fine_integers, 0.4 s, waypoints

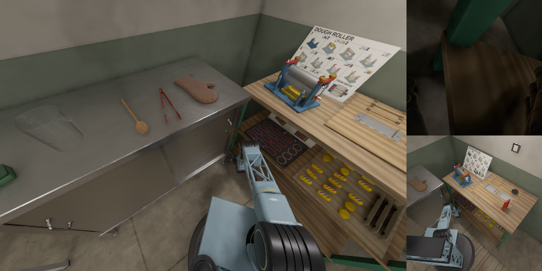R 851 98 80, 85 17 -50, 46 -71 53, 152, tips 0 -113 163, 30 109 169, 0 109 169, -30 109 168. Base. Head 17 52. Camera 24 243 1370, 59 17 -79, 29 -96 1
85114,9765,7961,23075,10619,14173,15230,0,-11286,16302,3034,10916,16866,0,10912,16867,-3034,10903,16828,0,0,0,2893,9012

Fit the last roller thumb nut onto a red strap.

83230,8406,7874,23063,10639,14170,15230,0,-11357,16166,3034,10838,16900,0,10909,16877,-3034,10911,16820,0,0,4,2874,9012
